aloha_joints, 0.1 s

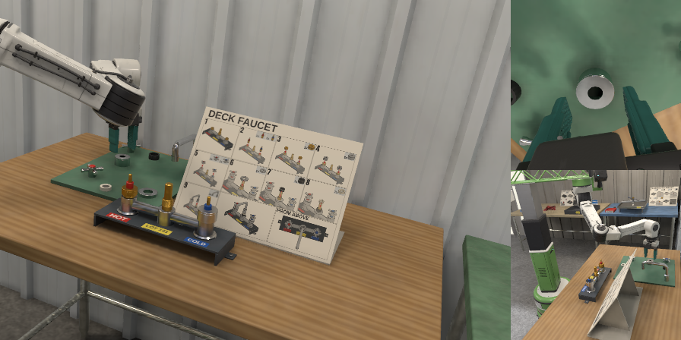R joints 73 65 -94 104 65 -92 154, 795 -226 71, 0 0 -100, -83 55 0, 57. Torso joints 508. Base. Camera -639 -658 606, 94 2 -35, 7 -99 14
[1.279, 1.139, -1.648, 1.809, 1.135, -1.603, 2.695, 0.60, 0.508, 0.000, 0.000, 0.000]

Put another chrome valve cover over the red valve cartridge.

[1.278, 1.130, -1.656, 1.797, 1.123, -1.593, 2.689, 0.60, 0.508, 0.000, 0.000, 0.000]
